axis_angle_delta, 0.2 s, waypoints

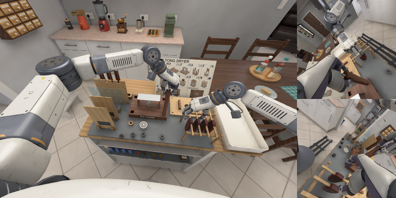R 458 -195 184, 0 0 -100, 0 100 0, 67, tips 15 6 124, 24 88 126, 7 88 125, -10 40 66, -21 39 59. L 538 -55 268, 2 0 -100, 2 100 0, 10, tips 15 -27 124, 16 -60 126, 7 -45 63, -10 -43 56, -22 -42 51. Base. Head 6 50. Camera 127 8 691, 64 7 -76, 11 -99 0

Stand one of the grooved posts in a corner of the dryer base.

right position: 0.0 0.0 0.0; gripper: 6.7; thumb: 0.0 -0.1 0.1; index: 0.0 0.0 0.0; middle: 0.0 0.0 0.0; ring: 0.0 0.0 -0.1; little: 0.0 0.0 0.0
left position: 0.0 0.1 -0.2; gripper: 1.7; thumb: 0.0 0.6 -0.1; index: 0.0 -0.8 -0.1; middle: 0.0 0.1 0.1; ring: 0.0 0.1 0.0; little: 0.1 0.1 0.1
base: 0.0 0.0 0.0
